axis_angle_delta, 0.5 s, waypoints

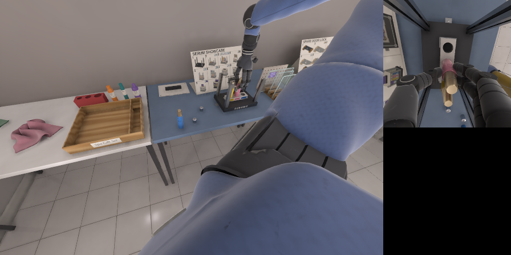R 413 -856 140, -5 3 -100, -86 51 6, 20, tips 0 -20 176, 15 22 178, -15 22 178. Base. Head -47 48. Camera 106 -67 593, 46 -48 -75, -73 -69 0

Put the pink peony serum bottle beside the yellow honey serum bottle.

position: 0.0 0.0 -1.2; gripper: 0.5; thumb: 0.0 1.7 -0.7; index: 0.0 -1.4 -0.5; middle: 0.0 -1.4 -0.5
base: 0.0 0.0 0.0
